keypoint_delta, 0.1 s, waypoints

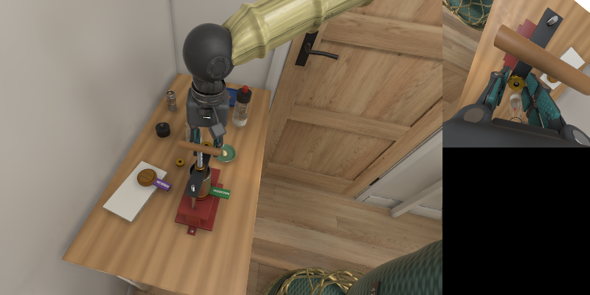R -7 413 338, -1 100 1, -100 -1 2, 34. Camera 628, 5 78 62, 100 -7 0

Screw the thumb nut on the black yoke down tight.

R500501501479500542522501454
